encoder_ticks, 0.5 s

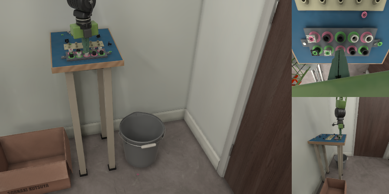R joints 6 60 105 0 15 -66, 842 -86 822, 0 0 -100, 86 -50 0, 0. Torso joints 815. Camera -46 -848 1401, 73 37 -58, 47 -88 4
2119,2736,3237,2047,2220,1298,0,815

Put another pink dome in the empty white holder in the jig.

2119,2707,3245,2045,2241,1299,28,815
